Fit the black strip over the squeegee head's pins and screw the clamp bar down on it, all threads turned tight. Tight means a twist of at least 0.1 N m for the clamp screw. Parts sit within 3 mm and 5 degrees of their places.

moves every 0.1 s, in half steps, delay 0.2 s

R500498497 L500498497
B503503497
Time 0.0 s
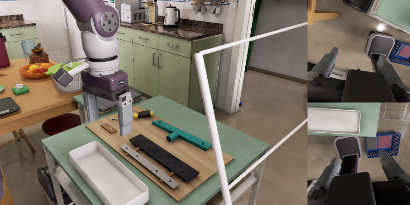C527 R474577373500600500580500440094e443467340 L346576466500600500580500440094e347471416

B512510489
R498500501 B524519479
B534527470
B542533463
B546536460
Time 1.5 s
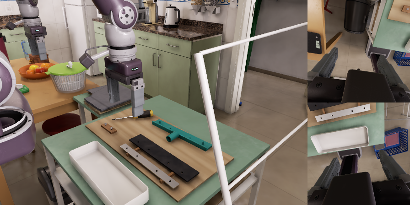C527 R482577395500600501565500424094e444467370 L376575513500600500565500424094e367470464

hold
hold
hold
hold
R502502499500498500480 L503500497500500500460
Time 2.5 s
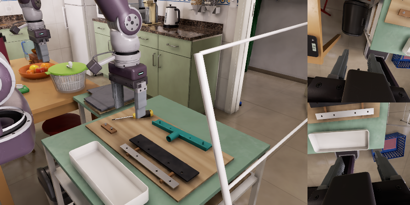C527 R485582399500600500575500434074e449469374 L383580513503600502566500424047e369471465

R540582548502436499500 L597552469510496484500
R541586549503436500500 L598554468510496481500
R539584550503436500500 L597554466510498481500
R539584550502436499500 L595552467510498484500
R541584549503436497500 L595552467510496484500
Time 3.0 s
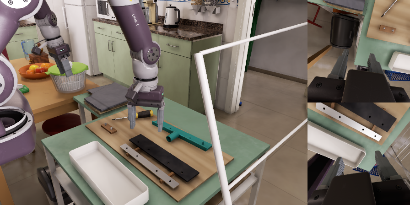C527 R496605412499600499599501485074e466486389 L409594505516598511567497426047e380477467

R541584549503436497500 L597550469512496483500
R538582549502438499500 L597550469510498481500
R536576546502442499500 L597552469509498482500
R532568541504450499500 L597552469509498482500
R527552532504462499500 L598552468510498481500
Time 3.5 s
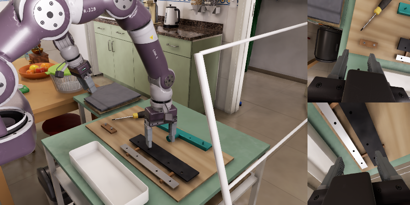C527 R507627426499600499590501543074e477510401 L435609496529593520569494428047e392493461

R518536521502472499500 L595550467510498481500
R509516511 L588546468510498484500
R503504503502496499500 L581540472508498485500
L563530479507498486500
L542522485505500491500
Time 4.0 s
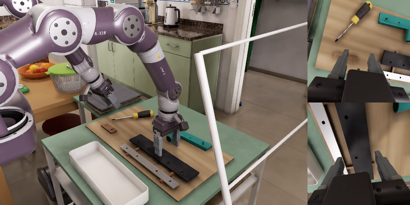C527 R512638432499600500576501565074e480526405 L460623488541586529570491429047e399516451

L522510492
L507502496500500497500
hold
hold
hold
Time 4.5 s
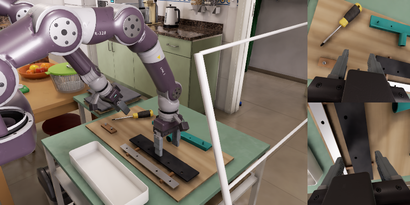C527 R512638432499600501576500565074e480526405 L468628486545583532570489429047e402526448

hold
R497496500 L497496500
hold
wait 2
R497514500
R497530500
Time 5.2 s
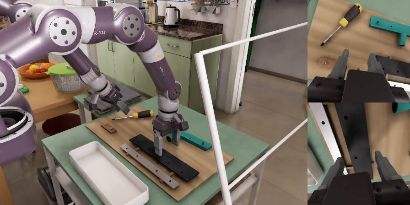C527 R512638432499600501576500565074e480525405 L468627486545583532570489429047e402525448

R497538503
R497538503
R497534500
R499524498
R499512498
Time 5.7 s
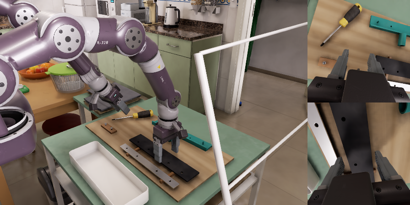C527 R512647433499600500576501565074e480532406 L468627486545583532570489429047e402525448

hold
hold
R497498500
R497498500499500498460
R499498498499500498460
R499498498500500500460
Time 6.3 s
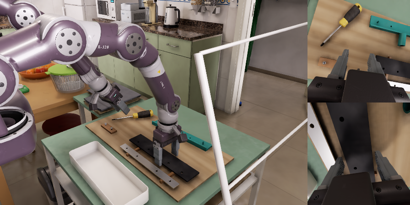C527 R512649433499600501576500565074e481536406 L468627486545583532570489429047e402525448

R499498498500500500490
R497498500500500500490
R497498500500500500490
R497494500
R500472500
R503448497500502500500
R516434492500516500500
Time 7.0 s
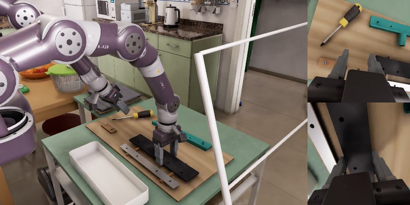C527 R512649432500600500576500565062e480536406 L468627486545583532570489429047e402526448

R536428483500534500500 L500498497
R556442474500552500500 L518504490502500499500
R571458467500564500500 L540510479
R576468466500568500500 L561516470502500496500
R572470468500564500500 L576522463503498495500
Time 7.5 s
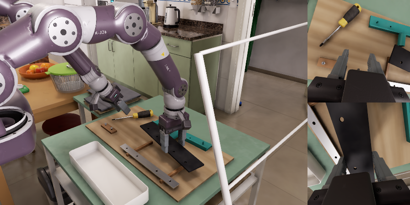C527 R519634429500600500589500546062e482524401 L469628485546583532570489429047e403526447

R556476474500552500500e517510483 L583524459503498495500e556544479
R539482481500536500500e509506492 L585522458503500495500e556546477
R519488489500518500500e509508492 L586522457502500493500e560546476
L585524458502500493500
L580522459502500493500
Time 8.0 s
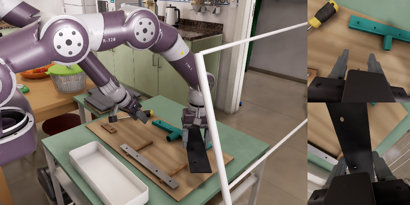C527 R536627421500600500600501495062e489526394 L490634475548581534570488430047e418535443

L573518463503500495500
L557514471503500495500
L540510479
L519502489
hold
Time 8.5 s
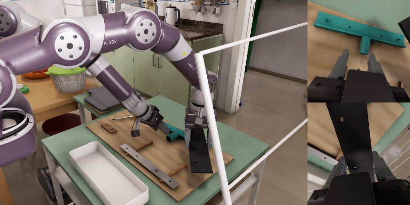C527 R537627421499600500600501493062e489526394 L510640465551578537570487430047e431546437

hold
hold
hold
hold
L505512506500500497500
L515526511
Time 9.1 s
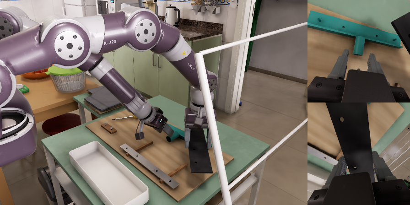C527 R537627421499600500600501493062e489526394 L513641464552577537570487430047e433548436

L516530513502500499500
L516526513
L513522513
L509518511
L502510506
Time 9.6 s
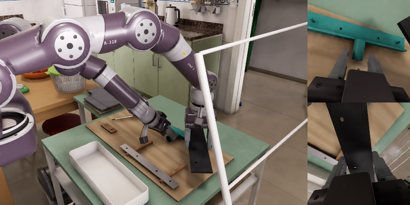C527 R537627421499600500600501493062e489526394 L517647466552576537570486430047e435557437

L498502501
hold
hold
hold
hold
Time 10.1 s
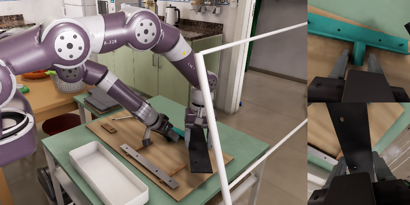C527 R537627421499600500600501493062e489526394 L519650467553576537570486430047e435562438

L493496501
L492496499
hold
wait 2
L494498499500500500475
hold
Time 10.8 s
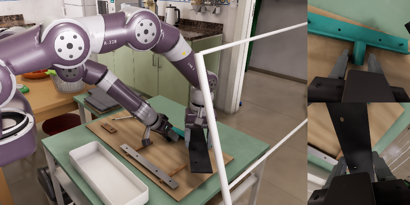C527 R537627421499600500600501493062e489526394 L519650467553576537570486430047e435562438

hold
hold
L495496497
L486496480
L478496464502502499500
L473496455502504499500
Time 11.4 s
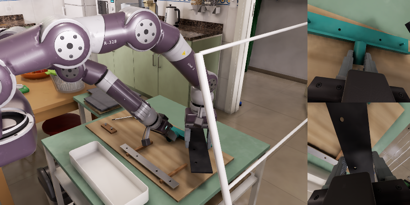C527 R537627421499600500600501493062e489526394 L519650467553576537570486430028e435562437

L472496451500504500500
Re498504501 L472496451499504498500e482490476
Re500506500 L473496452500504500500e479494475
L473496452500504500500
L475498451500504500500
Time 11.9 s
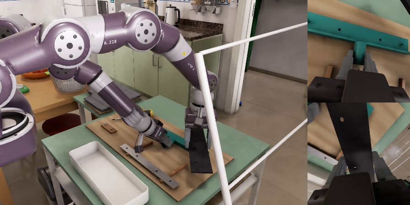C527 R537627421499600500600501493062e489526394 L513650455554576536568486428028e431557431

L476496455
L479496463502504499500
L488496479
hold
L497496500
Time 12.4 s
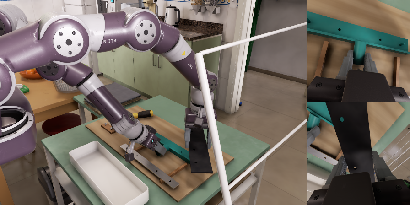C527 R537627421499600500600501493062e489527394 L507650443555576534565486425028e427555425

L497498500
hold
hold
hold
L500496500
hold
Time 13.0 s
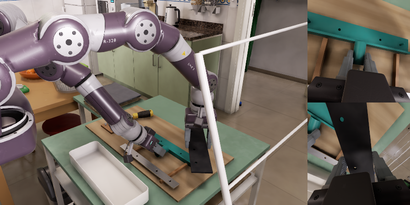C527 R537627421499600500600501493062e489527394 L506650442555576534565486425028e426555424

hold
hold
L497496500499500498519
hold
hold
hold
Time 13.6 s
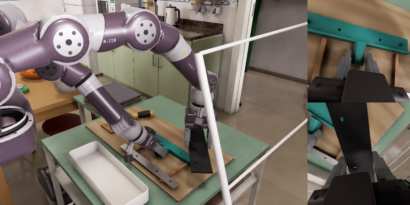C527 R537627421499600500600501493062e489527394 L507650442556576533565486425047e426555424

hold
Le517488499
Le527480498
Le527480498
Le524482501
Re500502500 Le526482499
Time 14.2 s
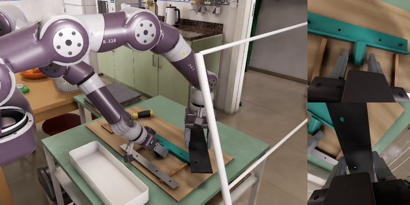C527 R537627421499600500600501493062e489527394 L507650442556576534565486425047e429553424

Re503502500 Le526484499
L497496500e520486499
Re500502500 Le520488499
Re500500500 L494494499e520486499
Re500502500 L488474495e512466495
